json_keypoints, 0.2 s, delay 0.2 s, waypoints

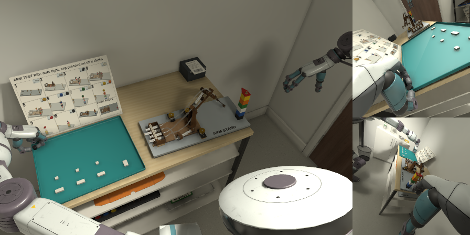R 805 -450 222, 0 1 -100, 9 100 1, 119, tips 21 -14 152, 30 130 154, 6 130 155. L 716 768 5, 3 -5 -100, -45 89 -5, 9, tips 24 -34 133, 27 -73 136, 9 -54 93. Base. Camera -36 240 1015, 66 -9 -75, -10 -99 4
{"right": {"points": [804.5, -450.4, 342.0, 798.6, -518.8, 221.5, 810.9, -380.4, 222.5], "thumb": [21.3, -13.6, 151.9], "index": [29.9, 129.6, 153.6], "middle": [5.8, 130.3, 154.5]}, "left": {"points": [712.9, 774.0, 124.8, 709.3, 781.5, 4.2, 722.5, 755.5, 5.8], "thumb": [24.1, -33.9, 133.2], "index": [26.9, -72.7, 135.5], "middle": [8.7, -54.3, 92.9]}, "base": [0.0, 0.0, 0.000]}

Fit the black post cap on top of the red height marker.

{"right": {"points": [803.9, -450.6, 342.2, 798.0, -519.0, 221.7, 810.3, -380.6, 222.6], "thumb": [21.2, -13.5, 151.9], "index": [30.0, 129.5, 153.6], "middle": [5.7, 130.2, 154.5]}, "left": {"points": [712.6, 776.0, 124.8, 711.1, 778.6, 4.4, 720.1, 760.8, 5.5], "thumb": [25.1, -41.5, 130.7], "index": [28.4, -66.6, 132.0], "middle": [8.7, -53.2, 89.0]}, "base": [0.1, -0.2, 0.000]}
